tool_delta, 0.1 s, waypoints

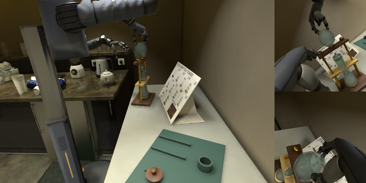R 16 106 1141, 6 100 -6, 92 -4 40, 47, tips 14 13 124, 24 75 126, 6 74 125, -10 43 56, -22 42 51. L -139 192 1298, 39 83 -40, -74 54 39, 96, tips 15 12 123, 21 -106 124, 4 -106 125, -13 -107 122, -28 -104 102. Camera 1383, -3 37 93, 100 7 0

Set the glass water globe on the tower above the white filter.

R501499517500500500485t504530493i498484497m500486495r500500500l500500500 L501499500
